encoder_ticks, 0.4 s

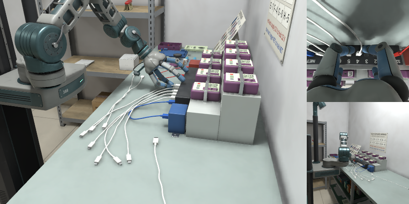R joints 41 -115 45 103 43 11 10, 522 252 853, 71 2 -71, 47 73 50, 88, tips 0 -25 158, 29 0 157, 0 83 157, -87 0 158. Torso joints 576. Base. Camera 743 -795 1276, -26 86 -44, 96 28 -1
2516,735,2565,3218,2540,2173,2165,88,0,-25,158,29,0,157,0,83,157,-87,0,158,576,0,0,2048

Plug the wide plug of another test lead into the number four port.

2503,742,2575,3205,2543,2179,2167,88,0,-24,158,29,0,157,0,83,157,-87,0,158,576,0,0,2048
